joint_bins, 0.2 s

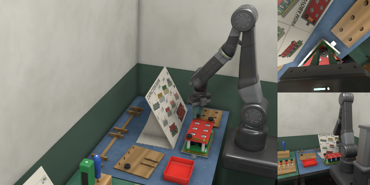R joints 5 21 123 0 36 39, 333 -87 880, 0 0 -100, -70 -72 0, 26. Torso joints 424. Base. Camera 108 1512 1766, 29 -85 -43, -94 -33 2

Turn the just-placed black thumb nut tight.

128 128 128 128 128 207 0 128 128 128 128
